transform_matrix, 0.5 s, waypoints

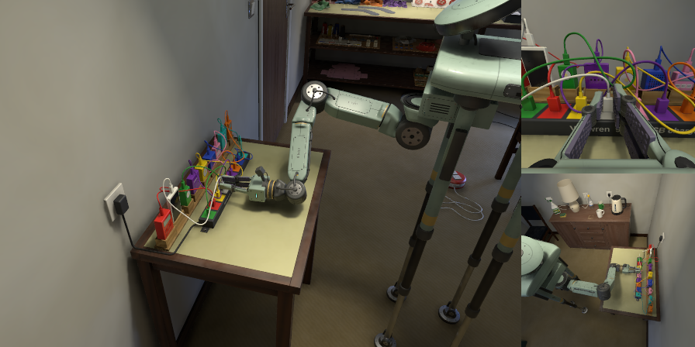R 768 363 60, 98 19 -4, 19 -98 1, 16. Base. Camera 200 1275 872, 35 -73 -58, -90 -43 0
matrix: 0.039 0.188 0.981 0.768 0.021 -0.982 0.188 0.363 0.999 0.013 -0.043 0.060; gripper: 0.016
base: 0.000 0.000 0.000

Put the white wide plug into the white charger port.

matrix: 0.041 0.188 0.981 0.766 0.021 -0.982 0.188 0.363 0.999 0.013 -0.044 0.059; gripper: 0.031
